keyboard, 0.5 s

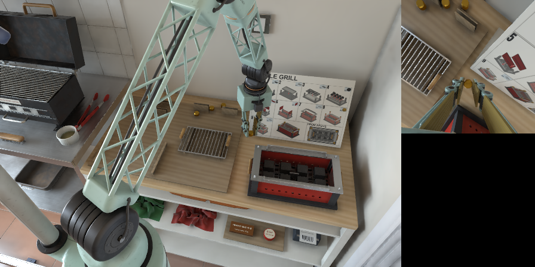R 175 977 938, 1 100 1, 97 -1 23, 27. Base. Camera 1054, -4 72 69, 100 5 0

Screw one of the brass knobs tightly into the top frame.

> a2 r83 s43 q32 x27
